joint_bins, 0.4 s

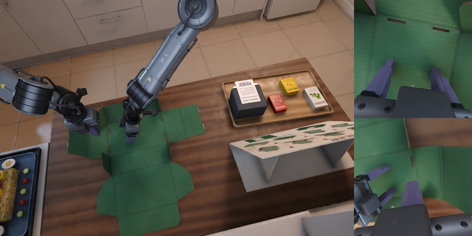R joints 53 28 -85 87 -69 -30 137, 422 -108 909, 3 7 -100, 6 -100 -7, 0. L joints 52 14 -109 68 -31 -10 50, 393 -16 799, 2 -38 -93, -100 -5 0, 69. Torso joints 611. Base. Camera 806 183 1594, -49 2 -87, 16 98 -7

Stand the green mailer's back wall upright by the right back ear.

145 96 128 50 143 152 83 0 128 128 128 129 128 128 128 189 127 128 128 128
